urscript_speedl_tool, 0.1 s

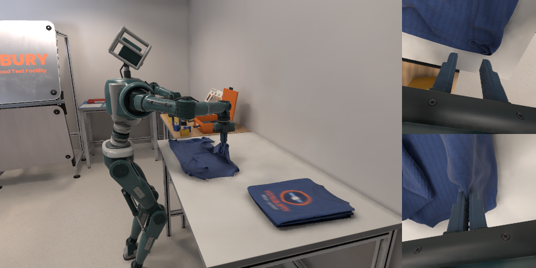R 120 449 1328, 1 100 1, 96 -1 28, 4. L -176 461 1769, 0 100 0, -96 0 -29, 33. Base. Camera 581, 0 28 96, 100 1 0

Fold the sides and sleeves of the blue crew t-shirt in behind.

speedl(in_tool([0.011, 0.091, -0.033, -0.17, 0.01, -0.01]), a=5) # right
rq_move(255) # right
speedl(in_tool([0.000, 0.000, 0.000, 0.00, 0.00, 0.00]), a=5) # left
rq_move(178) # left
set_base([0.000, 0.000, 0.00])
